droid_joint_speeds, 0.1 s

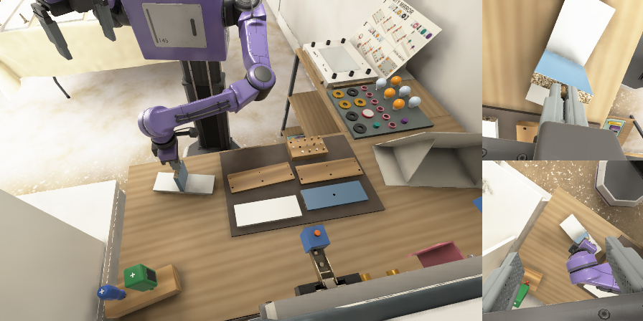R joints 157 -7 29 60 121 127 104, 491 -74 542, -1 -18 -98, -85 51 -8, 94. L joints 68 15 107 77 28 117 122, 540 28 143, 1 0 -100, -97 -23 -1, 6. Torso joints 836. Base. Camera 953 288 799, -56 -5 -83, -6 100 -2

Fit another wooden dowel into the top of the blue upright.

[0.05, 0.02, 0.02, 0.06, 0.02, -0.02, 0.03, 0.00, 0.00, 0.05, 0.00, 0.09, 0.00, 0.02, 0.03, 0.77, 0.001, 0.000, 0.000, 0.00]
